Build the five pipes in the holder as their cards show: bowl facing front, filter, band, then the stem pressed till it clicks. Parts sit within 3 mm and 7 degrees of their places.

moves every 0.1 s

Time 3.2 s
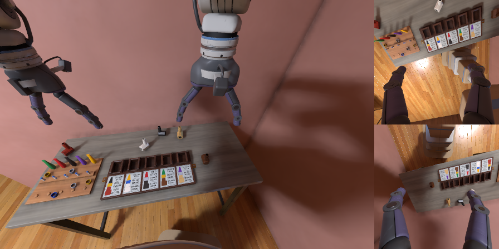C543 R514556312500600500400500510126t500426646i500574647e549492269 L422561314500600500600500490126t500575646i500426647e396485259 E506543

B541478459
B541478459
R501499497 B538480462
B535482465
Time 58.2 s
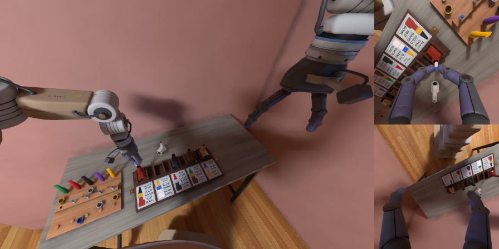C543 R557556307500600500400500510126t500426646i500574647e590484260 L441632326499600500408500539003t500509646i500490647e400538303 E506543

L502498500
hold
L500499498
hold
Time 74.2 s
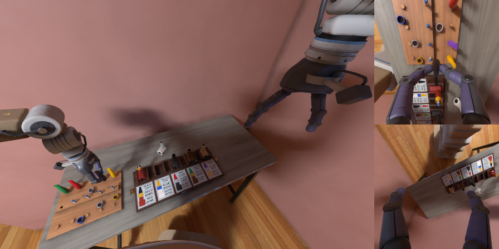C543 R557556308500600500400500510126t500426646i500574647e591484261 L407635312500600501461499592011t500513645i500486646e372542280 E506542

L550485508
L549485513
L548485517500501499500e537489532
L545486521e540487529
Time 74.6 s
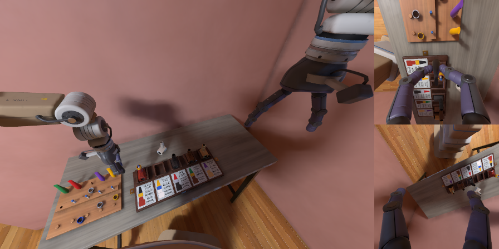C543 R557556307500600500400500510126t500426646i500574647e591484260 L431629319500600500462500592011t500513645i500486646e386537295 E506543

L540489522e538490524
L531493519
L518498512
L508499505
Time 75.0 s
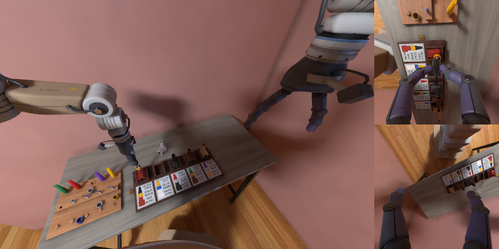C543 R557556307500600500400500510126t500426646i500574647e590484260 L442627326500600500462500593011t500513645i500486646e399534302 E506543

L502499500
hold
hold
hold
hold
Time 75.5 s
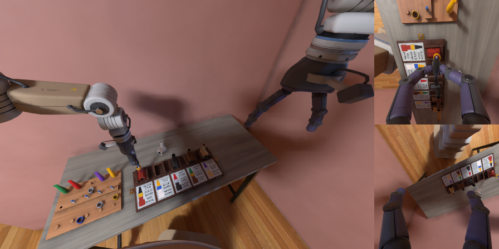C543 R557556307500600500400500510126t500426646i500574647e591484260 L442627327500600500462500593011t500513645i500486646e399535303 E506543

hold
L499499499
hold
hold
hold
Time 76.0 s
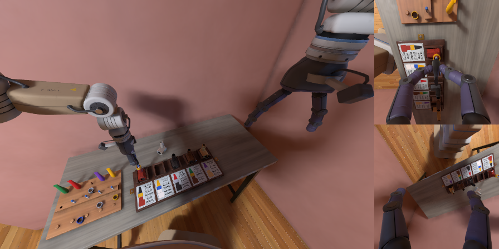C543 R557556307500600500400500510126t500426646i500574647e591484260 L442627327500600500462500593011t500513645i500486646e399535303 E506543

L500502499500499500500
L499505499500498500500
L500506499
L500506499
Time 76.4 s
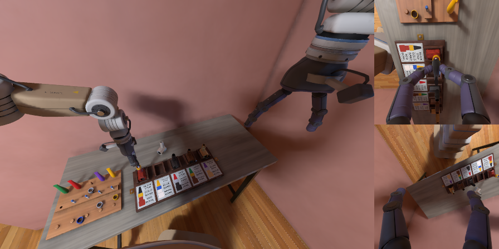C543 R557556307500600500400500510126t500426646i500574647e591484260 L441630327500600500460500592011t500513645i500486646e399536303 E506543

L501508499
L501510499
L501509498
L500506498
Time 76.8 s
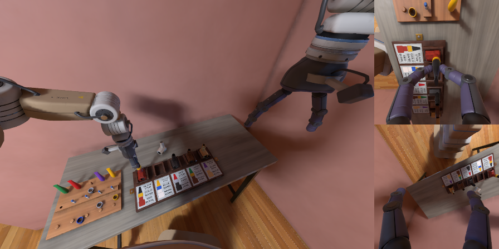C543 R557556307500600500400500510126t500426646i500574647e591484260 L442634327500600500460500592011t500513645i500486646e400539304 E506543

L500502499
hold
hold
L501499498t500492497i500511496
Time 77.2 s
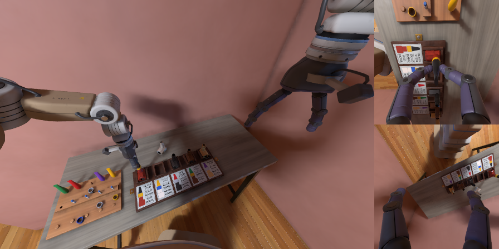C543 R557556307500600500400500510126t500426646i500574647e591484260 L441634327500600500460500592011t500513645i500486646e400539304 E506543

L501499498500499500500t500497499i500504499
Lt500501500i500499500
L500500499t500503500i500497500
L500505499t500505500i500495500
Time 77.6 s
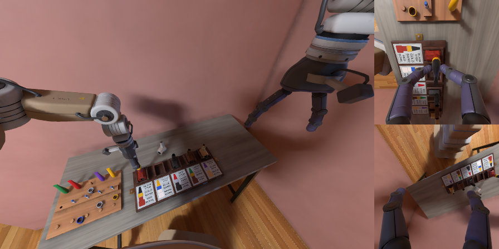C543 R557556307500600500400500510126t500426646i500574647e591484260 L441635327500600500460500591016t500515646i500483646e400540304 E506543

L500511499t500514500i500487500
L500517499t500512500i500489500
L500521498i500493500
L501521498501501500500t500502500
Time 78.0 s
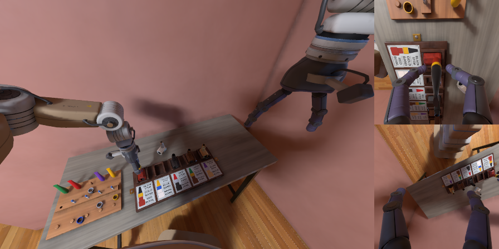C543 R557556307500600500400500510126t500426646i500574647e591484260 L441643327500600500460500592039t500528646i500473646e401544304 E506543

L500518499
L500514499
L500511498
L501510498
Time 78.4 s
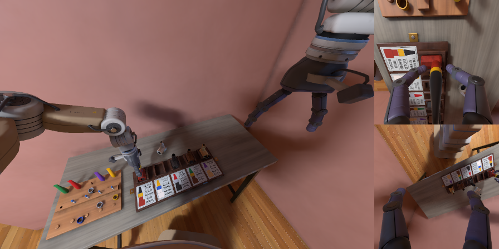C543 R557556307500600500400500510126t500426646i500574647e590484260 L442649327501600501460500592039t500528646i500473646e402549305 E506543

L500512498
L499512498499500501500
hold
hold
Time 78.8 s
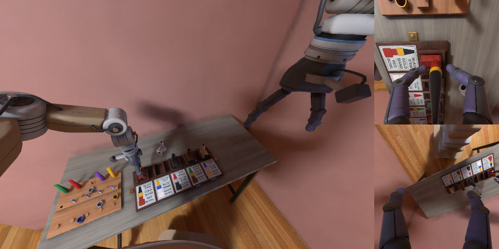C543 R557556308500600500400500510126t500426646i500574647e590484261 L442649328500600501460500592039t500528646i500473646e403549306 E506543

hold
L498503496
L497492496
L497472498500502500500e495479499
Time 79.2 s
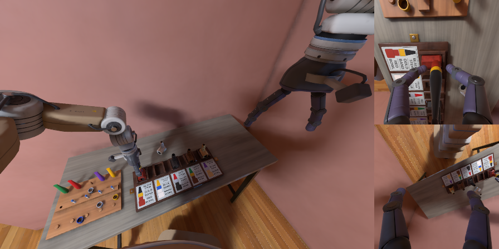C543 R557556308500600500400500510126t500426646i500574647e590484260 L441646327500600500461500592039t500528646i500473646e402548305 E506543

L497453499500504500500
L496444498500507500500
L493444499500509500500
L485454503500509501500e491465489
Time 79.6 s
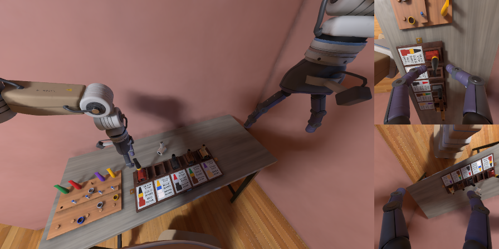C543 R557557307500600500400500509126t500426646i500574647e591484261 L438624327500600501471499596039t500528646i500473646e397535302 E506543

L476463509499509501500e491470488
L467476520499509500500e492485491
L465488532499509500500e499495498
L476493541500509501500e516499509
